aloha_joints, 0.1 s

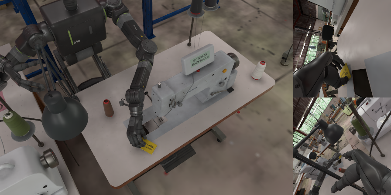R joints 9 59 53 136 101 -77 97, 369 -284 323, 28 94 -22, 89 -34 -31, 96, tips 15 -12 123, 21 106 124, 4 106 125, -13 107 122, -28 104 102. L joints 81 6 -72 56 45 -42 -20, 735 -31 20, 53 19 -82, -44 90 -7, 33, tips 15 -21 124, 21 -72 126, 4 -66 125, -12 -64 122, -28 -66 110. Torso joints 169. Camera 1186 -259 1051, -51 30 -80, 55 84 -3
[1.408, 0.108, -1.249, 0.980, 0.781, -0.741, -0.344, 0.34, 0.015, -0.021, 0.124, 0.021, -0.072, 0.126, 0.004, -0.066, 0.125, -0.012, -0.064, 0.122, -0.028, -0.066, 0.110, 0.156, 1.024, 0.917, 2.371, 1.768, -1.351, 1.697, 1.00, 0.015, -0.012, 0.123, 0.021, 0.106, 0.124, 0.004, 0.106, 0.125, -0.013, 0.107, 0.122, -0.028, 0.104, 0.102, 0.169]

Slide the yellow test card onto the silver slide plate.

[1.401, 0.123, -1.243, 1.015, 0.600, -0.844, -0.119, 0.18, 0.016, -0.026, 0.123, 0.021, -0.067, 0.125, 0.004, -0.066, 0.125, -0.012, -0.064, 0.122, -0.027, -0.065, 0.110, 0.156, 1.023, 0.917, 2.371, 1.767, -1.351, 1.697, 1.00, 0.015, -0.012, 0.123, 0.021, 0.106, 0.124, 0.004, 0.106, 0.125, -0.013, 0.107, 0.122, -0.028, 0.104, 0.102, 0.169]
